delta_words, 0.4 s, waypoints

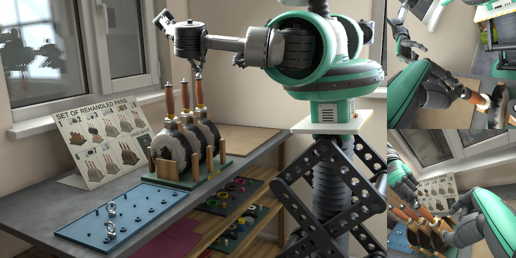R 187 107 1472, -50 47 -72, -82 0 57, 21, tips 14 22 125, 15 72 126, 6 43 74, -10 40 66, -22 39 59. L 9 112 1364, 5 100 3, -99 6 -16, 0, tips 27 -44 123, 28 -54 126, 5 -39 119, -10 -43 56, -22 -42 51. Base. Camera 490, -1 25 97, 100 6 0

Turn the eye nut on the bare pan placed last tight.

R right 0t500500500i500500500m500500500r500500500l500501500 L near 3 tipnear 1 ccw 23 tipleft 1 open 16t489516501i496489500m501475506r500502506l500502506 B500500500
